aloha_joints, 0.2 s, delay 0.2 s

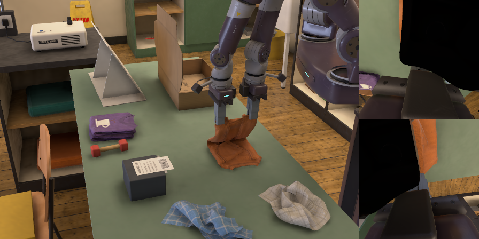R joints -44 24 45 91 -1 20 28, 312 54 146, 0 -1 -100, 30 -95 1, 7. L joints -15 36 27 97 0 20 -147, 423 94 146, -1 0 -100, -30 95 0, 3. Torso joints 841. Base. Camera 515 1363 815, 3 -88 -47, -100 -3 -1
[-0.259, 0.628, 0.472, 1.696, -0.006, 0.350, -2.570, 0.03, -0.775, 0.418, 0.790, 1.587, -0.025, 0.353, 0.495, 0.07, 0.841, 0.000, 0.000, 0.000]

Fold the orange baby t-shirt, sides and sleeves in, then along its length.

[-0.172, 0.655, 0.524, 1.719, -0.017, 0.248, -2.646, 0.00, -0.863, 0.541, 0.777, 1.478, -0.011, 0.347, 0.570, 0.08, 0.841, 0.000, 0.000, 0.000]
